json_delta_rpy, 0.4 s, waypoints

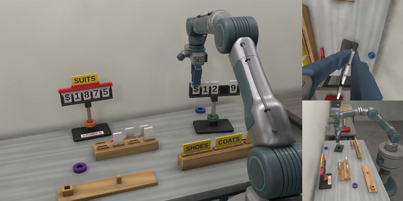R 679 -246 223, 3 -2 -100, 88 -47 3, 6. Base. Camera -397 604 747, 79 -46 -40, -52 -86 -4

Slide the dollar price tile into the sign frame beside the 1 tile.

{"arm": {"position": {"x": -0.2, "y": -0.8, "z": -3.4}, "grip": 0.22}, "base": {"forward": -0.1, "left": -0.1, "turn_left": 0.0}}
